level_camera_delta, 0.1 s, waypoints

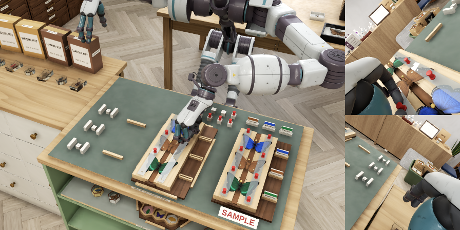R -329 755 1366, 0 100 0, -38 0 -93, 119, tips 21 -14 152, 30 130 154, 6 130 155. L 55 938 901, 3 99 -15, 65 10 75, 1, tips 24 -44 133, 27 -75 134, 9 -56 78. Base. Camera 988, 0 67 74, 100 0 0

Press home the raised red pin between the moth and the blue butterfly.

R500500500t500500500i500500500 L501486500500500500504t500504500i499498500m500501506 B500500500
